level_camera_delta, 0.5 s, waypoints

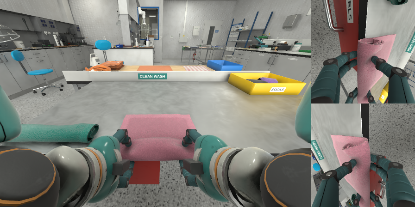R 80 252 176, -10 73 68, 0 68 -73, 27, tips 0 -24 146, 12 20 147, -12 20 147. L -74 254 174, 10 74 67, 0 -67 74, 31, tips 0 28 146, 12 -20 147, -12 -20 147. Base. Head 0 30. Camera 1064, 0 50 87, 100 0 0

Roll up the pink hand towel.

R500499494512500500481t500512498i500491499m500491498 L499499496512500500473t500488497i500506498m500507498 B500500500
